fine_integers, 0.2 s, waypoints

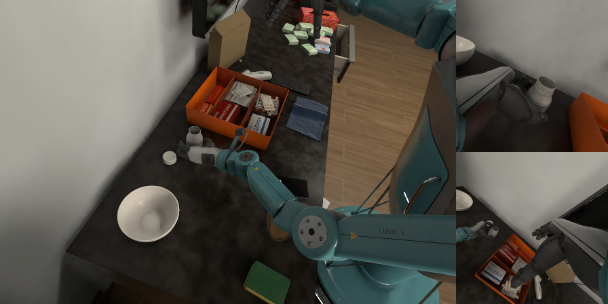R 530 -202 410, 0 0 -100, 100 0 0, 96, tips 15 -12 123, 21 106 124, 4 106 125. L 722 -63 43, 52 -71 -47, -80 -59 0, 60, tips 15 -9 125, 21 -85 126, 4 -82 125. Camera 524 443 679, 10 -62 -77, -95 -30 12
53026,-20178,41022,22214,22206,-2,9600,1500,-1199,12308,2123,10561,12426,403,10630,12534,72159,-6333,4335,21020,-10563,12629,5975,1544,-871,12473,2087,-8467,12558,438,-8226,12529

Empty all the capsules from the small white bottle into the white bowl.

53026,-20176,41021,22218,22209,0,9600,1500,-1198,12309,2123,10560,12426,403,10630,12534,72191,-6336,4297,21045,-10561,12611,5314,1544,-1171,12473,2087,-8067,12558,438,-7727,12529
